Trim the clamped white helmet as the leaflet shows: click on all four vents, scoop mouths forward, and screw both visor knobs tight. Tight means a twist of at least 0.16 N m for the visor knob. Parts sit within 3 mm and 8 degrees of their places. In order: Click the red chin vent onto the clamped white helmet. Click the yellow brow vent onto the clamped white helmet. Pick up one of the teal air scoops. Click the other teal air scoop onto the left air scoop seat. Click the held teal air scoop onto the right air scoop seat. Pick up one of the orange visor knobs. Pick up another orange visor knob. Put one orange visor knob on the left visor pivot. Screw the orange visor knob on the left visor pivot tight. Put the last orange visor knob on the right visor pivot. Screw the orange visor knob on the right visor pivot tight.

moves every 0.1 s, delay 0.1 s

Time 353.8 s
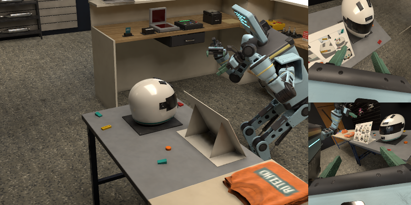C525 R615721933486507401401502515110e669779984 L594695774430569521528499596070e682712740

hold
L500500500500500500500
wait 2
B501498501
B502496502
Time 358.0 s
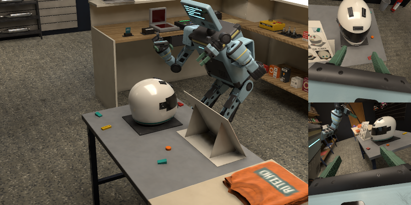C525 R521721973529507405404502471110e547779999 L570695820429569487482500598070e664712828

B513466519
B513467518
B512469517
B512470517
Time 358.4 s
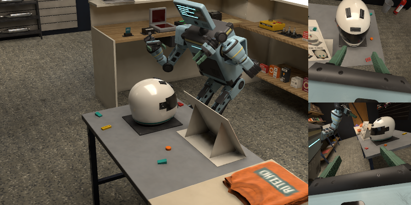C525 R507721975535507407406502465110e530779999 L566695826430569483476500597070e658712838

B511471516
B510473515
B510475514
B509477513
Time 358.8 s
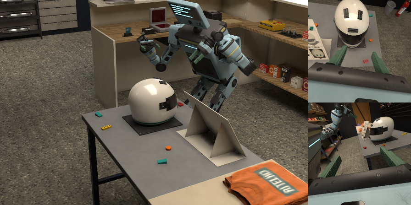C525 R496721977539507408408502461110e515779999 L561695830431570480472500596070e653712847

B508478512
B508480511
B507482510
B506484509
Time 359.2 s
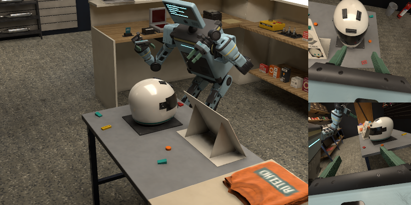C525 R487721977543507410410502457110e503779999 L558695833432569477468500595070e649712853

B506486508
B505488507
B504490505
B503492504
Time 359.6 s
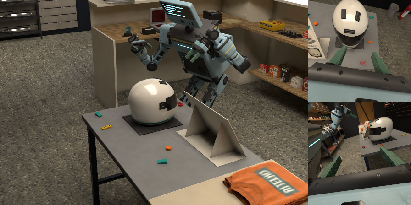C525 R481721977545507411411502455110e496779999 L556695835432570475466500594070e647712858

B502494503
hold
L500500500
hold
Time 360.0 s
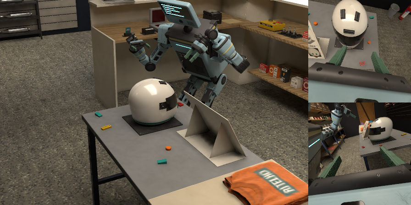C525 R479721977546507411411502454110e492779999 L555695836433570475465500594070e645712859

hold
hold
L499506503494505497500
L499513506488512494500
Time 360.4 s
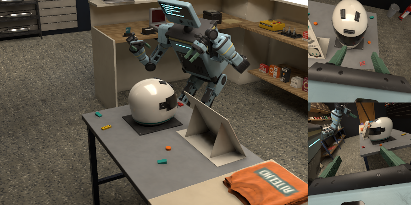C525 R479721977546507411411502454110e493779999 L555695836433570475465500594070e645712859

L499520509482518490500
L498524511477523487500
L498527512475526486500
L498527512475527486500
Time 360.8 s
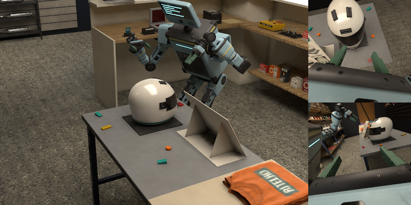C525 R479721977546507411411502454110e493779999 L554703839436572473492529595070e648714860

L498528512476527485500
L498528512476527484500
L498528512477527485500
L498528513478528485500
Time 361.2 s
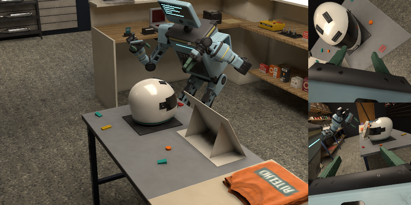C525 R479721977546507411411502454110e493779999 L553716844442575470537558573070e650716861

L498529513478528484500
L498529512478528484500
L497529512479529484500
L498530512480529483500
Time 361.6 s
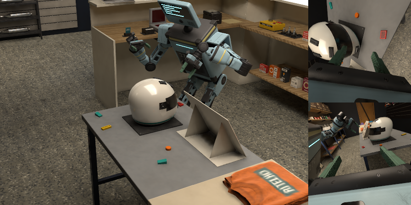C525 R479721977546507411411502454110e493779999 L552728850447578468574561527070e651718862

L497532511480529483500
L497532511481529483500
L497534511481530483500e496504499
L496535510482530483500e494506499
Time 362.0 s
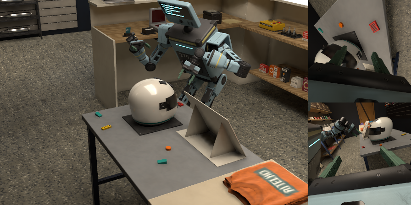C525 R479721977546507411411502454110e493779999 L551742854453581466588540474070e649722861

L495539508483529483500e491511499
L495542507485527484500
L495537503490518489500
L495527500495508495500
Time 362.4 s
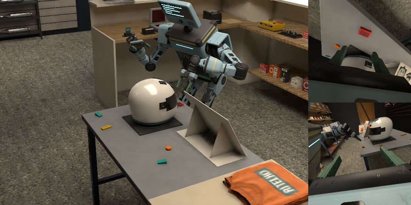C525 R479721977546507411411502454110e493779999 L549759858459584464573506432070e645726861

L497514499498503499500
hold
L500500500
hold
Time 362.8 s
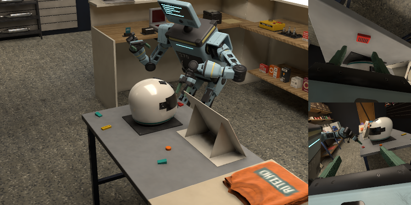C525 R479721977546507411411502454110e493779999 L547767858460584463567500426070e644729861

L500502499
L498513495501499500500
L496524491501498500500
L496528490500498500500
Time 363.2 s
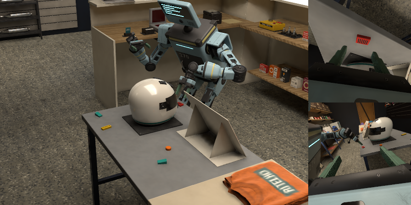C525 R479721977546507411411502454110e493779999 L547771856460584463568500427070e644730861

L496526491
L497521494500499500500
L497515496
L498508498500500500500
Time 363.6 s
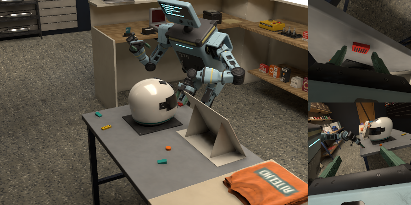C525 R479721977546507411411502454110e493779999 L545781853461584463569500428070e643734862

L499504500
L500502500
hold
hold
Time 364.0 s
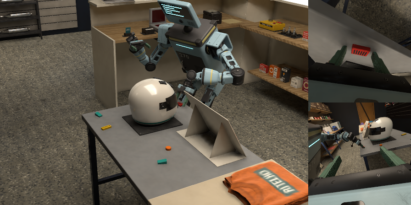C525 R479721977546507411411502454110e493779999 L545783852461584463569500428070e642735863

hold
L500500500500500500461
hold
hold
hold
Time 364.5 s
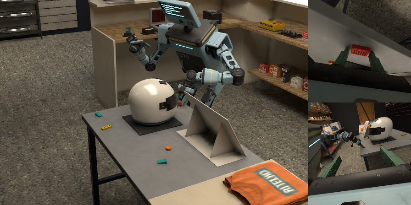C525 R479721977546507411411502454110e493779999 L545783852461584463569500428047e642735863

hold
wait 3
L501489500501498502500
L503478498503493504500
L505476494508483511500
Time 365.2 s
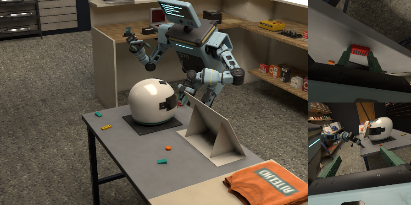C525 R479721977546507411411502454110e493779999 L545781852460584463570502429045e643735863

L506479490513474518500
L506484487516470521500
L506489487517470522500
L506493486517470522500e518495506
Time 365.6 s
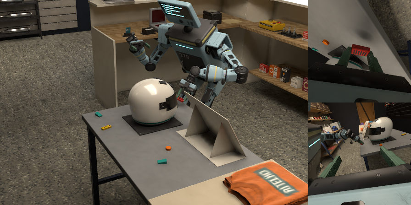C525 R479721977546507411411502454110e493779999 L547772849454580462586530459045e649732864

L505495486518471521500
L505496486520472522500
L506497486520473522500
L506497485521473522500
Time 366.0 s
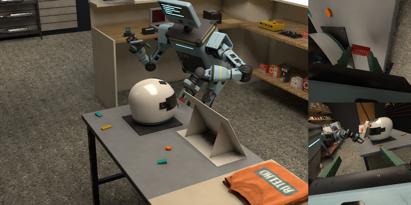C525 R479721977546507411411502454110e493779999 L550769843445574461577563510045e657730867

L505498485522473522500
L504499485523474522500
L504499485524475522500
L504499485524476522500
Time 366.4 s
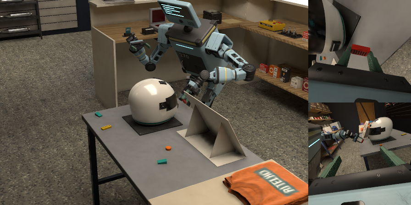C525 R479721977546507411411502454110e493779999 L552768836437567461539571558045e662730869

L503499485525476522500e508497504
L502499485526477522500
L501499484526478522500
L498499483527479522500
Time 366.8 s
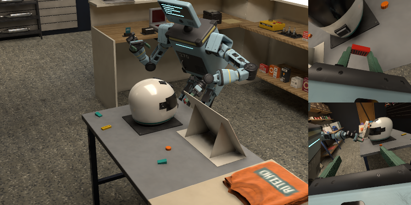C525 R479721977546507411411502454110e493779999 L553767829430559461491548587045e666729871

L494499482526481522500
L490499484519486516500
L488499487512492509500
L491499493506496504500
